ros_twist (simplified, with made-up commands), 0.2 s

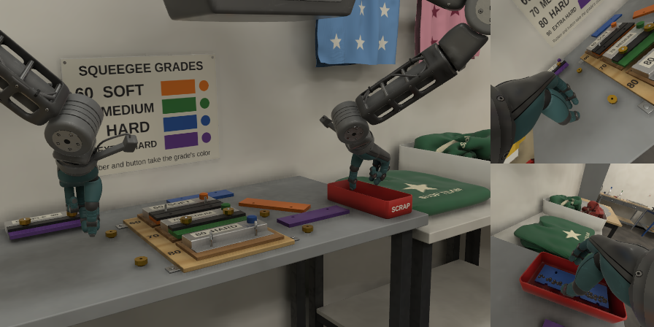R 95 -391 912, 33 -11 -94, -9 -99 9, 55, tips 15 12 125, 23 82 125, 6 82 125, -10 40 65. L 111 301 945, 0 0 -100, -97 24 0, 13, tips 15 -33 124, 24 -62 126, 6 -61 126, -10 -40 66. Base. Camera -773 578 1236, 80 -56 -21, -58 -82 -3

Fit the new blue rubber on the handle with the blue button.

right_twist: {linear: {x: 0.004, y: -0.002, z: 0.066}, angular: {x: 0.21, y: 0.66, z: 0.00}}
right_gripper: {position: 0.055}
right_thumb: {thumb_x: 0.000, thumb_y: 0.000, thumb_z: 0.000}
right_index: {index_x: 0.000, index_y: 0.000, index_z: 0.000}
right_middle: {middle_x: 0.000, middle_y: 0.000, middle_z: 0.000}
right_ring: {ring_x: 0.000, ring_y: -0.001, ring_z: 0.005}
left_twist: {linear: {x: 0.000, y: 0.000, z: 0.000}, angular: {x: 0.00, y: 0.00, z: 0.00}}
left_gripper: {position: 0.013}
left_thumb: {thumb_x: 0.000, thumb_y: 0.000, thumb_z: 0.000}
left_index: {index_x: 0.000, index_y: 0.000, index_z: 0.000}
left_middle: {middle_x: 0.000, middle_y: 0.000, middle_z: 0.000}
left_ring: {ring_x: 0.000, ring_y: 0.000, ring_z: 0.000}
cmd_vel: {linear: {x: 0.000, y: 0.000}, angular: {z: 0.00}}
